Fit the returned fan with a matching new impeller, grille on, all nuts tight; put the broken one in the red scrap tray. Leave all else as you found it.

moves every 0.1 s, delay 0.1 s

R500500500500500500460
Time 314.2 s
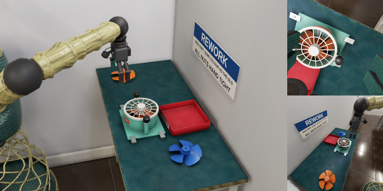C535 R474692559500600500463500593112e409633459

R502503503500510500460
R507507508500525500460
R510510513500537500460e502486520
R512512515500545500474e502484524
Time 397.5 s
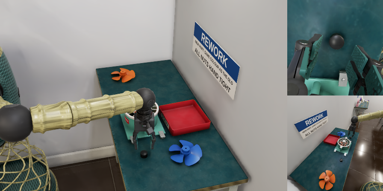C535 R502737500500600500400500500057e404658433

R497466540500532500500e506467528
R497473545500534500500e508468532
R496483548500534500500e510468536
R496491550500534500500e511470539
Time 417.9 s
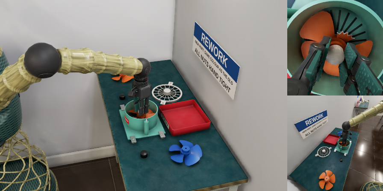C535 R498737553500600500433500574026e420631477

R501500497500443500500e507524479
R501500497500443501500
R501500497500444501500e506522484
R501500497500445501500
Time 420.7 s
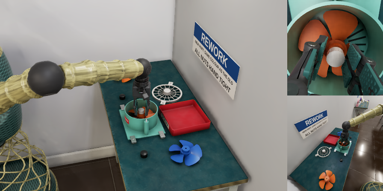C535 R498737553500600500401500515037e422639469

R500499502500556500500e494478520
R499499501499556500500
R499499500499556500500e492476525
R500499501499556499500
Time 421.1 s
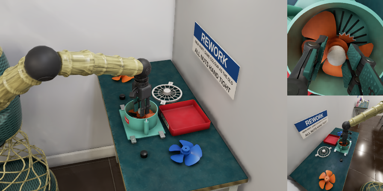C535 R498737553500600500444500583037e419630478

R500499501500557499500e491477529
R499499501500556500500
R499499500500556500500e491478533
R500499501499556499500
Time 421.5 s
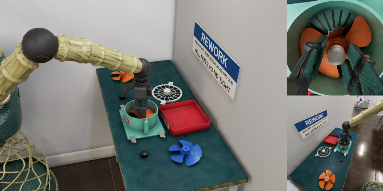C535 R498737553500600500525500597037e415620491

R500499501499556499500e490481540
R500499501500556500500
R500499500500556500500
R500499500500556500500e490485545
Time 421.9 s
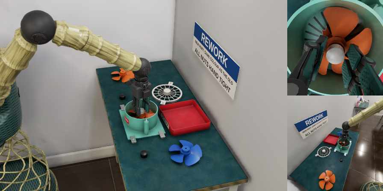C535 R498737553500600500588500547037e411611507

R499499502499556499500e491489544
R499500501499556499500
R499500500500556500500
R500499501500551500500e492497543
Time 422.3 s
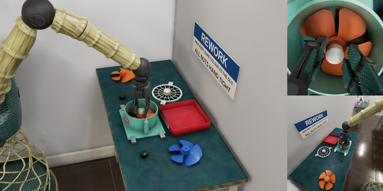C535 R498737553500600499594500465037e407606527

R500499500500542500500
R500500500500529500500e495501532
R499501500499514500500
R499500501
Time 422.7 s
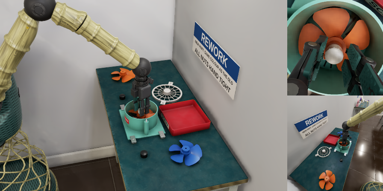C535 R498737553500600500555500417037e404606543

hold
R500500500500499500487
hold
hold
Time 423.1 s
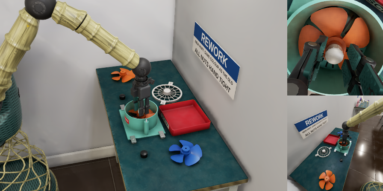C535 R498737553500600499552500415037e404606546

R500499499500500499496
hold
R500499500500500500500
hold
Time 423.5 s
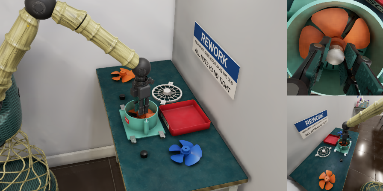C535 R498737553500600500552500415026e404606546

hold
R500499499500486500500
R500499499500471500500
R500499499500458500500e506499462
R500499499500449500500
